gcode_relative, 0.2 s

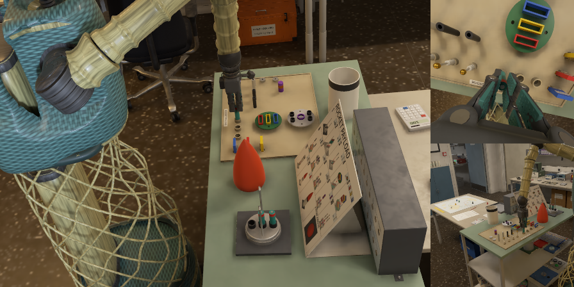R 566 124 85, 0 0 -100, -21 -98 0, 14. Base. Camera 419 -1479 1349, 2 74 -67, 98 -14 -13

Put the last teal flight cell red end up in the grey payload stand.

G91 G1 X-0.4 Y-5.8 Z39.3 A0.0 B0.0 C0.0 S0.0
